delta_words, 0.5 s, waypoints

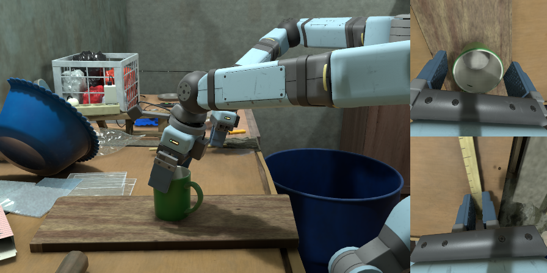R 36 370 1166, -24 97 -5, -18 1 98, 14. L -66 297 731, -33 94 10, 30 0 95, 94. Camera 404, 0 29 96, 100 -1 0

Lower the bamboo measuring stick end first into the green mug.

R left 6 up 97 near 34 tipnear 6 cw 8 tipright 13 close 14 L right 51 up 78 near 35 tipaway 0
